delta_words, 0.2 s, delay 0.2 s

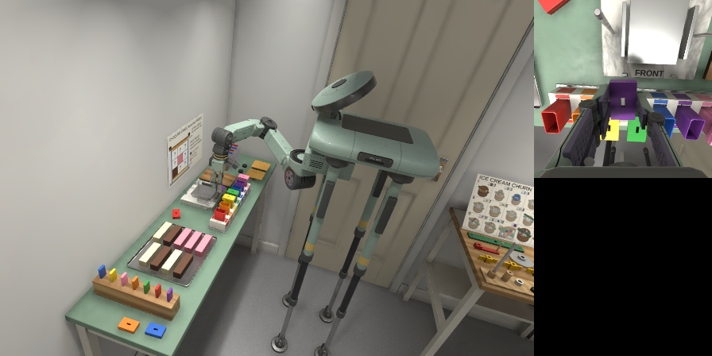R -109 814 1190, -1 100 0, 22 0 98, 33. Base. Camera 947, 8 53 85, 99 -14 0

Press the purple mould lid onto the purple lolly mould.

R right 62 up 9 away 76 cw 2 tipright 1 close 33 B500500500
